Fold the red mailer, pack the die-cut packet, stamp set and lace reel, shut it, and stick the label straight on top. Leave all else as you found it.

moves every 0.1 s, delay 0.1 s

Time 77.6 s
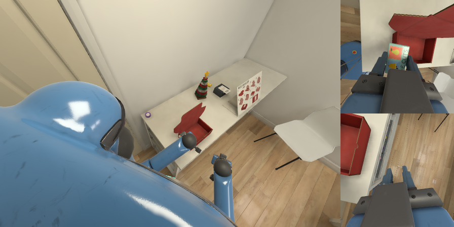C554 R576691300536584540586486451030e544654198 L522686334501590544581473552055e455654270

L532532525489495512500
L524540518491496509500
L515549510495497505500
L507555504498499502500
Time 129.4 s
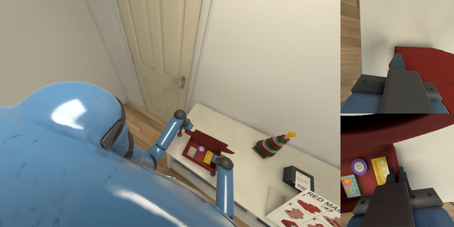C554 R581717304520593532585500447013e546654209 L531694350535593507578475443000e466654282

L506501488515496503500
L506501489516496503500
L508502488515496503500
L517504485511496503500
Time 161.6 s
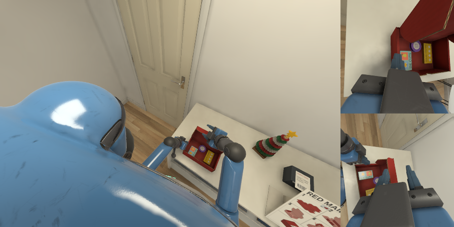C554 R549648330483565574545438565048e548653221 L528707333556577530569476432000e444651255

R502498503
hold
hold
R506513509502499499500
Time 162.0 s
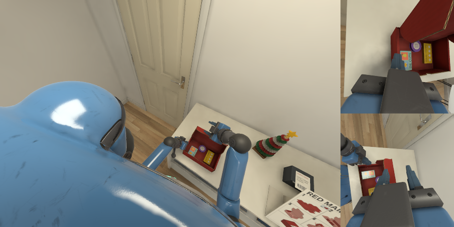C554 R551646333480569570547444568048e550652228 L528707333556577530569476432000e444651255

R510527516503499498500
R509532514503499498500
R505530507
R500523499503500498500
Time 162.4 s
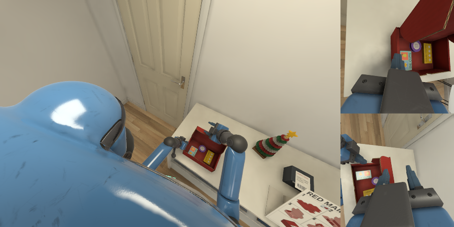C554 R554655337481567572545441567048e550652226 L528707333556577530569476432000e444651255

R497516494503500498500
R496516494500500500500
R496519494497500501500
R492524489497500501500
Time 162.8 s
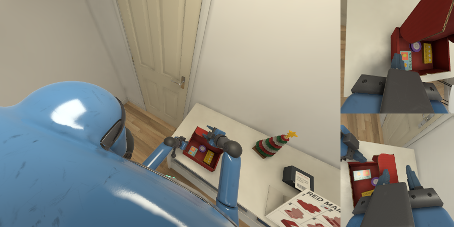C554 R553663335482565574544438566048e548654220 L528707333556577530569476432000e444651255

R489528483498500501500
R485530478
R484531476
R484535477
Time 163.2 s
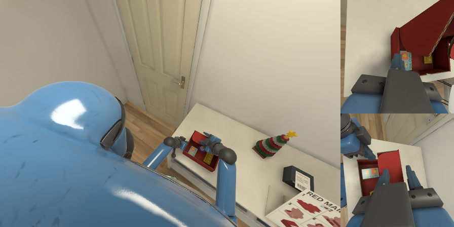C554 R548674328480567572545441567048e546654210 L528707333556577530569476432000e444651255

R486539479
R489540483
R492538487
R494534491498500501500
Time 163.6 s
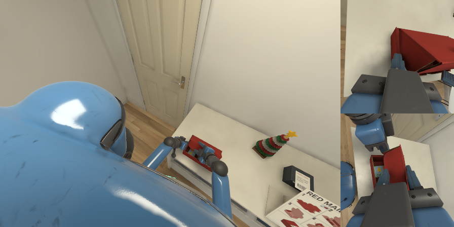C554 R542689318480567572545441567049e545653198 L528707333556577530569476432000e444651255

R495529493497500502500
R493521490496500503500
R491516488496500502500
R492516490497500501500
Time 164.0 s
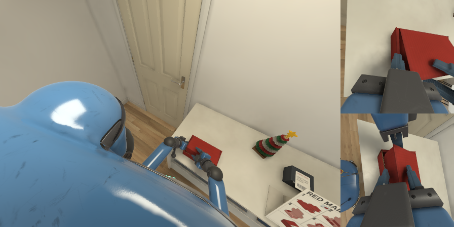C554 R539701313479569569546444569050e545653194 L528707333556577530569476432000e444651255

R495519493
R498521496
R500520499
R501512501
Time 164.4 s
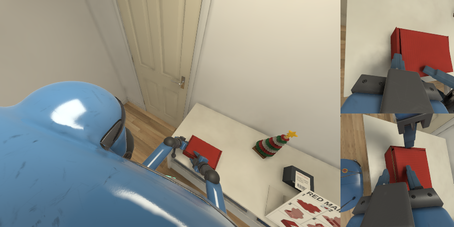C554 R536710310478570568546446571048e545653192 L528707333556577530569476432000e444651255

hold
hold
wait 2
R500480495498504503497 L493486506501500502500
R501460489496508506492 L487467517504498503510
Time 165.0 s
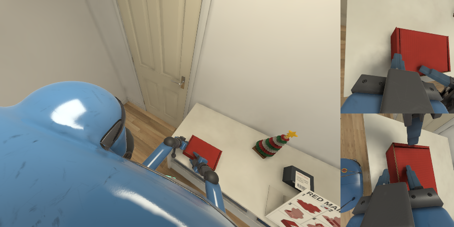C554 R536711310478570568546446571048e545653192 L528707333556577530569476432000e444651255

R506461488493513509500 L483467536512494503507
R511474489491518512486 L479482550520491504500
R514482491491520514500 L476489555524490505500
R515486492491520514494 L474489553525491505506
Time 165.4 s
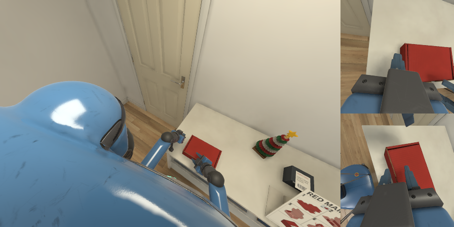C554 R538697305481574565566461564034e544652187 L520696347550573547575491435004e446651253

R516487492490520514500 L473485550526493506500
R516488492490520514495 L474482546526494508500
R515488492490520514500 L475479540526495509500
R515488492491520514494 L476477535526497509505
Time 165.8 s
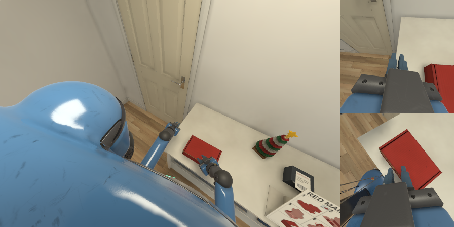C554 R545691300484579559589486544023e542652187 L509690368537553576581521446010e449651254

R515488492491520514500 L478475529525499510500
R515488491490520513494 L482475524525501511500
R514488491490520513500 L486476519524503512500
R514488492491519513497 L489477515523503512505
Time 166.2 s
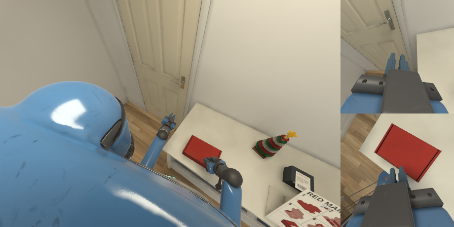C554 R552685297483584552598510515011e541652191 L500680382530526592577551460015e452652255

R512490494492515511500 L492482510518503510500
R509493495493512509500 L497489504513504508500
R507493496495511507500 L499491502511505508500
R508492495495512508494 L500490501512506509500
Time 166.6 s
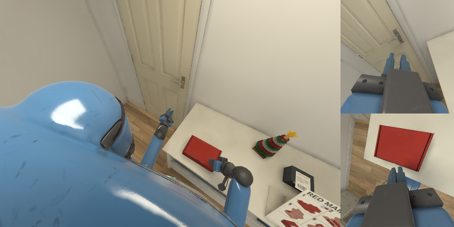C554 R557681294481587546595528489006e541653195 L497672386533505594565571474020e454652256

R511490493493515511500 L503491499515508511500
R511490493492515511500 L506493495517510514505
R507494496495509506500 L509497491517513516500
L512503487515515516500
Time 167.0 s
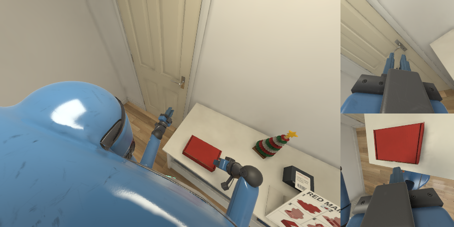C554 R562677291477588542586539466000e541654200 L499669385545491589549586484020e456653258

L514510482513516515500
R500500500500500500500 L514515478512517515511
L513520474510519515500
L512526470508521515500
